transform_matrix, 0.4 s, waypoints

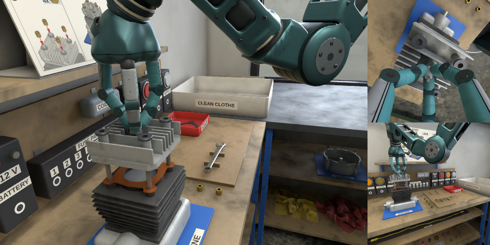R 381 378 1085, 0 0 -100, -95 -32 0, 5, tips 0 -11 152, 9 5 152, -9 5 152. Base. Camera 81 627 1231, 58 -72 -37, -79 -62 -4
matrix: 0.315 -0.949 -0.002 0.381 -0.949 -0.315 -0.002 0.378 0.002 0.002 -1.000 1.085; gripper: 0.005; thumb: 0.000 -0.011 0.152; index: 0.009 0.005 0.152; middle: -0.009 0.005 0.152
base: 0.000 0.000 0.000

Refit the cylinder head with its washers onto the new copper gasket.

matrix: 0.315 -0.949 -0.001 0.380 -0.949 -0.315 -0.001 0.377 0.001 0.001 -1.000 1.047; gripper: 0.028; thumb: 0.000 0.015 0.134; index: -0.022 -0.015 0.124; middle: 0.022 -0.016 0.124
